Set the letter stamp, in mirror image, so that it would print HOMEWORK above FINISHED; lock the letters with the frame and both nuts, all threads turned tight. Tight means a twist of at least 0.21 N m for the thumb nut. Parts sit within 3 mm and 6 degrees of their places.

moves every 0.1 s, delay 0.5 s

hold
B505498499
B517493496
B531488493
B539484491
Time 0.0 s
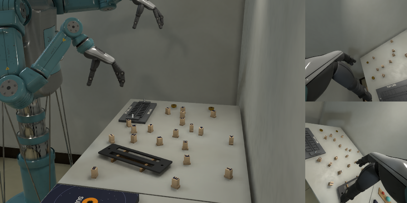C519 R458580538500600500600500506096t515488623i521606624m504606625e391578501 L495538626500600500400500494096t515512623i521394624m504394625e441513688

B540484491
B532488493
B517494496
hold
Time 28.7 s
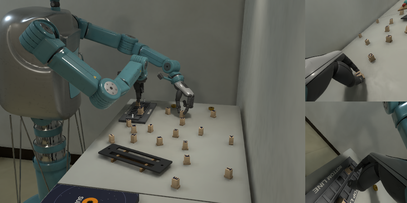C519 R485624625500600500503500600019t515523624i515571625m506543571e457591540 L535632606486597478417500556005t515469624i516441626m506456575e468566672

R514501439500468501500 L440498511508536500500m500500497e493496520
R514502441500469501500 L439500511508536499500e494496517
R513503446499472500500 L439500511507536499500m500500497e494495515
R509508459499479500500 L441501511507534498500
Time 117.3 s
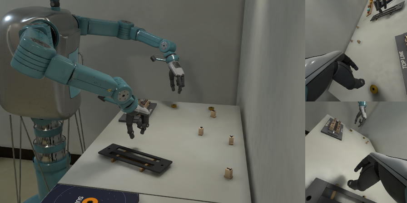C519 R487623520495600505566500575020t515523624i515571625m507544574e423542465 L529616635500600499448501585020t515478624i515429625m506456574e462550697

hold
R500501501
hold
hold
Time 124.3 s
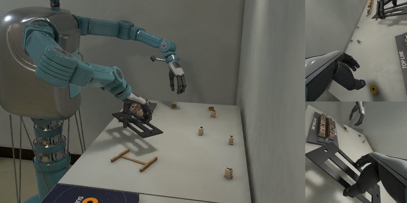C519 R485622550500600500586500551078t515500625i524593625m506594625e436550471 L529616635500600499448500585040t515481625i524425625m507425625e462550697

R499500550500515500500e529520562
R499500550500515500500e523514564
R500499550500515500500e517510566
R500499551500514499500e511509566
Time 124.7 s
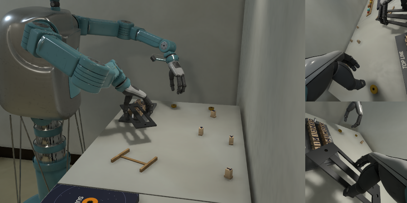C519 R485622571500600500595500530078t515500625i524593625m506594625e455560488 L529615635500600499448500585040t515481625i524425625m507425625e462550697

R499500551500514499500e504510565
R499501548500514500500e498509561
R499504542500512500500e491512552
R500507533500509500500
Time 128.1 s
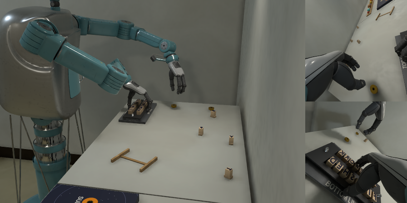C519 R484634621500600499598500479078t515501625i524593625m507594625e462581554 L529615635500600499448500585040t515481625i524425625m507425625e462550697

Rt500499500i500502500m500502500
Rt500498500i500502500m500502500
R500499500t500495500i500506500m500506500
R500497500t500494499i499504500m500506500
R500489500t500496500i499504500
R500482500
R500479500i500501500
R500480500
R500488500
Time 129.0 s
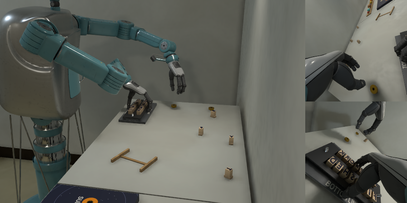C519 R484634621500600499598500479090t515494625i524600625m506599625e462581554 L529616635500600499448500585040t515481625i524425625m507425625e462550697

R500496500
hold
hold
R505493493500499500500
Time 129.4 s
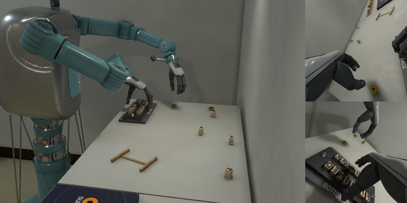C519 R484627621500600499598500479095t515492624i524602625m506602625e464579554 L529615635500600499448500585040t515481625i524425625m507425625e462550697

R511485485500497500500
R521480472500495500500
R529479462500493500500e514482455
R533486455500491500500e511482446
R535494452500491500500e504486444
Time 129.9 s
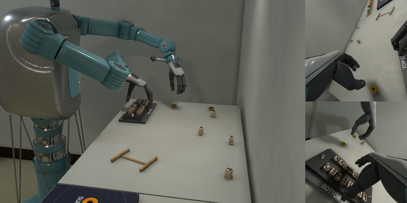C519 R484625621500600499598500479095t515492624i524602625m506602625e464578554 L529616635500600499448500585040t515481625i524425625m507425625e462550697

R536499451500491501500e497488445
R536500451500491500500e493488448
R535500451500491500500e490488452
R536500452500491500500e488488457
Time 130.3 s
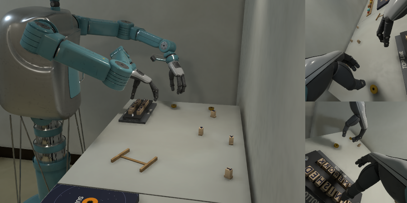C519 R492617610500600499599500486095t515492624i524602625m506602625e469573541 L529615635500600499448501585040t515481625i524425625m507425625e462550697

R536500452501491500500e487488462
R536501451501491500500e487489467
R536500451500490500500e488489473
R536499451500490499500e490490479
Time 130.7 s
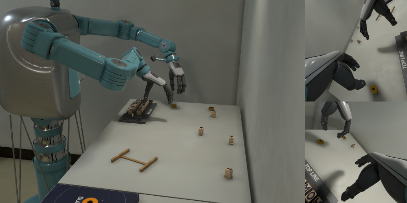C519 R507615590500600499600500500095t515492624i524602625m506602625e469567518 L529615635500600499448501585040t515481625i524425625m507425625e462550697

R536500451500491499500e492491484
R535500452500491500500
R534500454500491500500
R532500458500492499500
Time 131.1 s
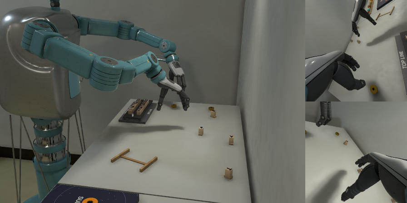C519 R523616569499600500599501513095t515492624i524602625m506602625e464562501 L529616635500600499448501585040t515481625i524425625m507425625e462550697

R524500468500494499500
R515500480500496500500
R507500490
hold
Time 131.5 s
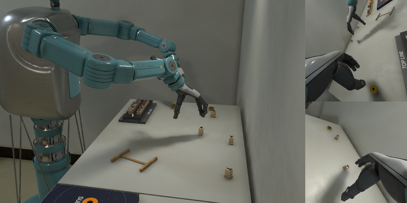C519 R538616548499600500596501527095t515492624i524602625m506602625e461558494 L529616635500600499448500585040t515481625i524425625m507425625e462550697

hold
hold
hold
B500501500
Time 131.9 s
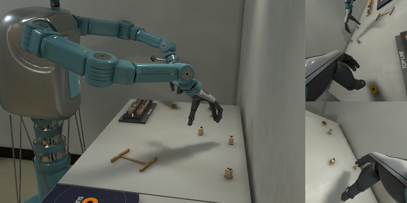C519 R549615534500600500593500536095t515492624i524602625m506602625e462557496 L529616635500600499448500585040t515481625i524425625m507425625e462550697

B502507504
B506517510
B511530517
B515541522
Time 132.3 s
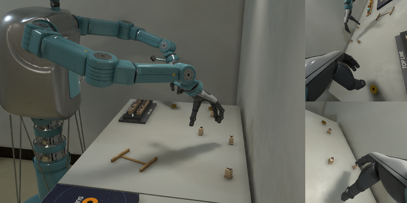C519 R550615534500600500593500536095t515492624i524602625m506602625e462557496 L529615635500600499448500585040t515481625i524425625m507425625e462550697

B518549527
B519554530
B520557531
B520557531
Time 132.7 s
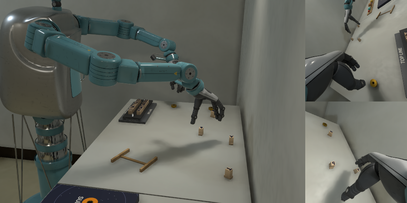C519 R552615542500600500593500538095t515492624i524602625m506602625e464557500 L529615642500600500446500584040t515481625i524425625m507425625e462550701

B519554530
B517548527
B514539522
B510528516
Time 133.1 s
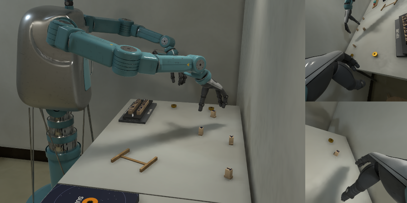C519 R564616580500600500589500546095t515492624i524602625m506602625e479557529 L532616678500600499439500579040t515481625i524425625m507425625e460550729

B506516509
hold
hold
hold
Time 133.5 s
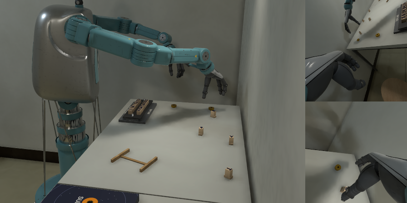C519 R572615620500600500584501554095t515492624i524602625m506602625e492557563 L532616716500600499432501573040t515481625i524425625m507425625e454550760

hold
hold
hold
hold
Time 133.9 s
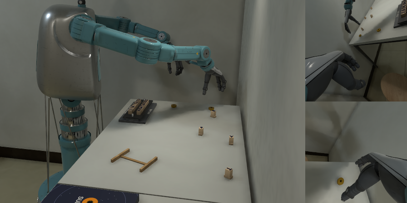C519 R573615631500600500583500556095t515492624i524602625m506602625e496557575 L531616725500600499430501572040t515481625i524425625m507425625e452550771

R499504501t500504500i500496500m500496500 L499500491
R499507502t500510500i500490500m500491500 L499500479
R499509503500499500500t500512500i500488500m500488500 L498500461
R499510503t500511500i500489500m500488500 L497500447
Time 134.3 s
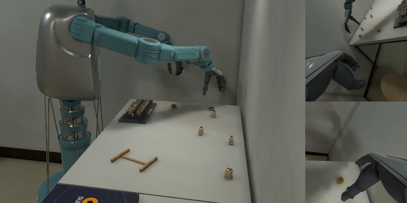C519 R573615630500600500583500555095t515492624i524602625m506602625e496557574 L531616724500600499430500572040t515481625i524425625m507425625e452550771

R499511502t500511500i500489500m500488500 L496500438e521491474
R500513501t500512500i500489500m500488500 L496500436
R500515500t500511500i500489500m500488500 L496499435
R500517500t500501500i500499500m500499500 L496500435
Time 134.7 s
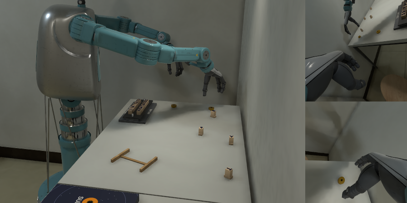C519 R573617631500600500583500556082t515499625i524595626m506596625e496558575 L531616719500600499430500572040t515481625i524425625m507425625e453550770

R500515500t500509499i500495499m500495499 L496500435e520497457
R500514500t500502500i500497500m500497500 L496502436
R500512500t500504500 L496508436
R500510500t500506500i500496500m500497500 L496518437
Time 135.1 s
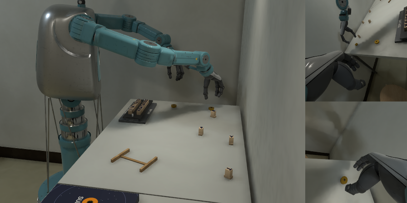C519 R573623632500600500583500556054t515512625i524581626m506581625e496560576 L529616692500600500430500572040t515481625i524425625m507425625e462547759

R500509500t501515497i500492499m500493498 L497528445e501534450
R500508500t500499500i501500500m501500500 L497534456500500499500e494544457
R500505500t500495500i500502500m500502500 L498531475e491538472
Rm500504501 L500523490e492526485
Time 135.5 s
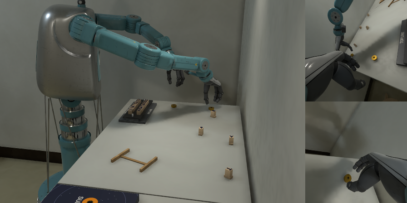C519 R573629632500600500583500556042t515518624i524576625m506576625e495564578 L528616664500600500430500572040t515481625i524425625m507425625e470547741

Ri500502500 L500513499e495514495
L500505500500500500500e498505499
hold
hold
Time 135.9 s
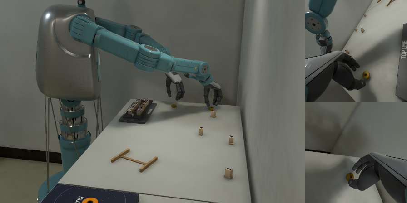C519 R572633632500600500583500556036t515522624i524573625m507573625e495566580 L527629642500600500431500572040t515481625i524425625m507425625e470563717

hold
hold
R500507500t500505500i500495500m500495500 L500508501t500494500i500505500m500505500e496508498
R500514500 L500515501e493515496
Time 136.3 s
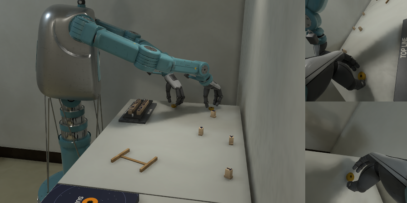C519 R572633632500600500583500556041t515519624i524574625m507575625e495566580 L527633641500600500430500572040t515481625i524425625m507425625e469567716

R499512500 L499513500i500505500m500505500e495512497
R500506500t500504500i500495500m500495500 L500506500t500495500i500505500m500505500e498505499
R500502500500500499500m500495500 L500501500t500496500i500505500m500505500
Rt500503500i500495500 Lt500495500i500505500m500505500
Rt500503500i500495500m500495500 Lt500495500i500505500m500505500
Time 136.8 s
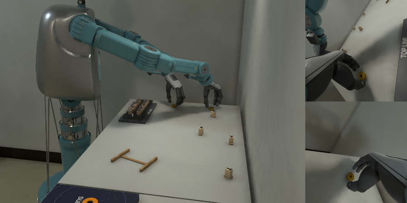C519 R573634632500600500583500556040t515519624i524574625m507574625e495566580 L527634642500600500430500572039t515480625i524426625m507426625e469568716

Rt500503500i500495500m500495500 Lt499500500i500505500m500505500
Rt500501500i500498500m500495500 Lt500496498i500502499m500502499
Rm500500499 Lt501489497i499504499m500503498
Rt500507499i499497499m500498499 Lt502482495i499505498m499505497
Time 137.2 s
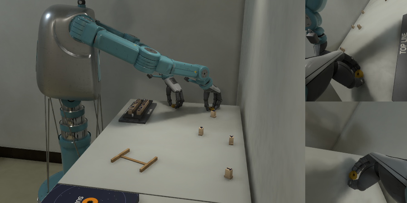C519 R572637632500600500583500556028t515525624i524567625m506567625e495568581 L527637642500600500430500572026t515474625i524433625m507433625e467571715

Rt501514497i499494498m500496498 Li499506498
Rt501517496i499493498m499494498 Li499508498m500507498
R500498500t502515496 L500499500t501485496
R500492500t502515495i498491497m499492497 L500493500
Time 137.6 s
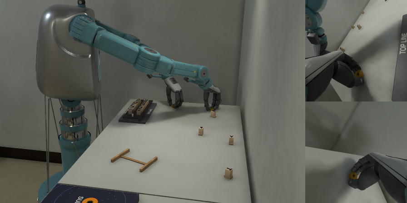C519 R572637632500600500583500556022t515526624i524563626m507563625e495568581 L527637642500600500430500572022t515474625i524437626m507437626e467571715

R500483500500499500500 L500485501500499500500m499507497
R495473501500495500500 L497476504500497500500
R488465503500489500500t501515496 L493469510500494500500
R477462506500478500500 L484465522500487500500
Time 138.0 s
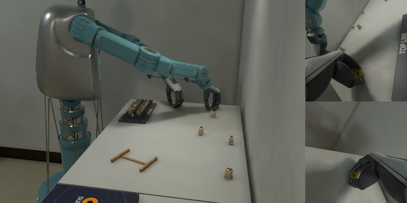C519 R572637632500600500583500556020t515528624i524563625m506563625e495568581 L527637642500600500430500572019t516470624i524435625m506436625e467571715

R466465509500468501500e495485479 L476466534500480500500
R460476511500462501500e495490484 L470473543500476500500
R458487511500460501500 L467482547500473501500
R457495511500459501500 L466491548501472501500
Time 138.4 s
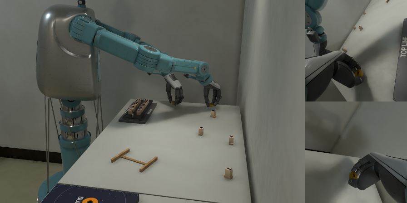C519 R572631632500600500581500559019t515528624i524563625m506562625e495565578 L526632643500600500429500570019t516470624i524436626m506436625e469568718

R456499512501459501500 L466497548501472501500e485506532
R456500512501458501500 L465500548501472501500e484507529
R456500512500458500500 L465502549501471501500e483506527
R456501512500459500500 L465502549501471501500e484504525
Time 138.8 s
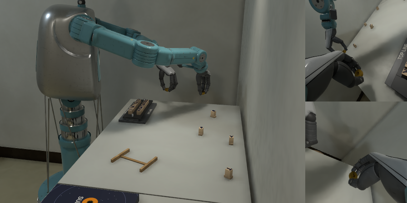C519 R559617635501600500550500587019t515528624i523563625m506562625e493559569 L517618655501600500413501550019t516470624i524436626m506437625e468565736

R456501512500459501500 L466501548501472501500e483505524
R456501512500459501500 L467502546501473501500e481508522
R457500512500458501500 L470502542501475501500e481508519
R456501512500458501500 L477501531501481501500i498509497e486506515
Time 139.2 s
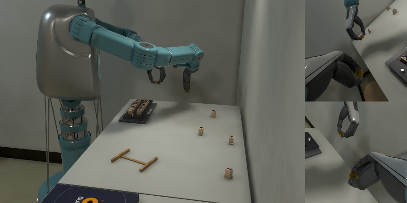C519 R540615639500600500492500600019t515528624i523563625m506562625e492561569 L502615676501600500401501511019t516470624i524436626m506437625e461567751

R457500512500459501500 L485501520501488501500
R459500511499461500500 L493502510
R462500510499464500500
R470501507500472501500 L499501500500500501500
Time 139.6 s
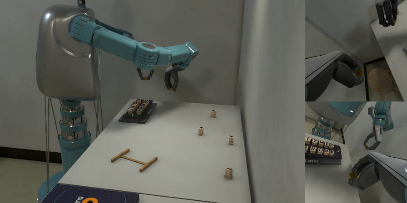C519 R522615644501600500437500578019t515528624i523563625m506562625e494562574 L488615696501600500405501470019t516470624i524436626m506437625e453570761

R481500504500482501500e503499512
R491500502500492500500
R497500501500498500500
R500500500
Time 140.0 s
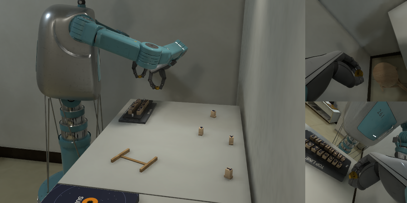C519 R504615649500600500404500528019t515528624i523563625m506562625e497564583 L481615706501600500412501452019t515471624i523436625m506437625e448571766

hold
B500499499
B499498492
R500500500 B498495478
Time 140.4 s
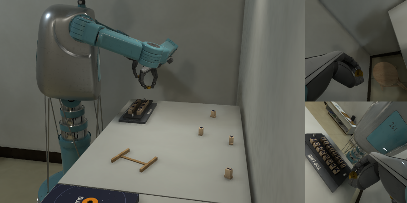C519 R494615651500600500400500498019t515528624i523563625m506562625e498564589 L480616706500600500412500452019t515471624i523436625m506437625e448572766

B497491462
B496488449
B494486440
Rt501516496i499491498m500494498 B493484434
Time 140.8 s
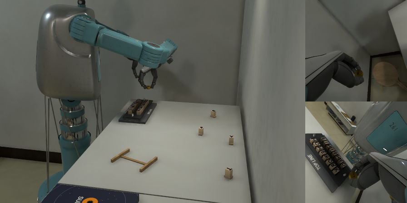C519 R494615651500600500400500498019t515528624i523563625m506562625e498564589 L480616705500600500412500452019t515471624i523436625m506437625e448572766

Lt500485495 B494484432
B494484434
B494486439
B495488448
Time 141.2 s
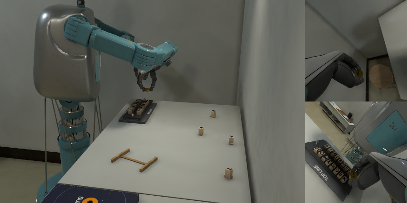C519 R493615636500600500400500509019t515528624i523563625m506562625e490564574 L485616692500600500408500462019t515471624i523436625m506437625e459572755

B497491461
B498494476
L501500501 B499498490
hold
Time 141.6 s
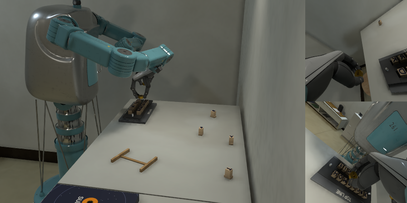C519 R486616609500600500405500530019t515528624i524563626m506562625e470564548 L489616665500600500402500482019t515471624i523436625m506437625e477572732

hold
hold
hold
hold
